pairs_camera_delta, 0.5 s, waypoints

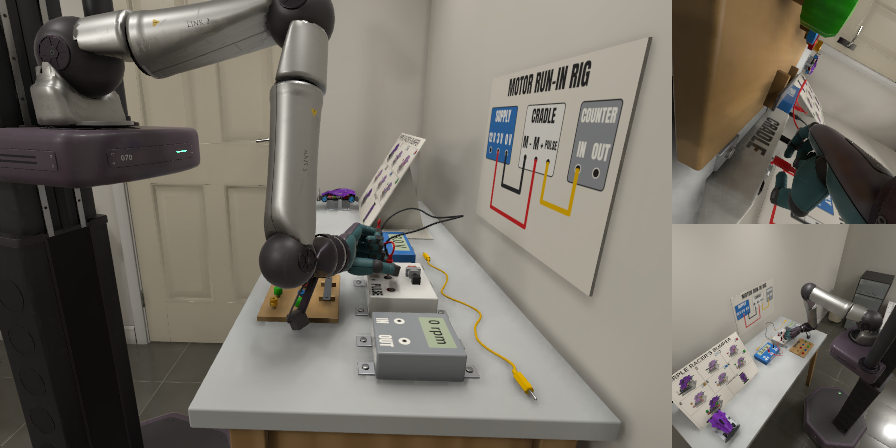R 106 70 651, 95 18 25, -20 -26 95, 11, tips 17 28 107, 17 66 108, 6 43 72, -10 41 62, -22 40 56. Base. Camera 315, 1 -96 -28

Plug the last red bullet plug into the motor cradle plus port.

position x=-2 y=-9 z=-4 rotation rx=-1.2 ry=+0.1 rz=-0.3 grip=-1 thumb thumb_x=+0 thumb_y=+0 thumb_z=+0 index index_x=+0 index_y=+0 index_z=+0 middle middle_x=+0 middle_y=+0 middle_z=+1 ring ring_x=+0 ring_y=-1 ring_z=+4 little little_x=+1 little_y=+0 little_z=+3 | base forward=+0 left=+0 turn_left=+0.0
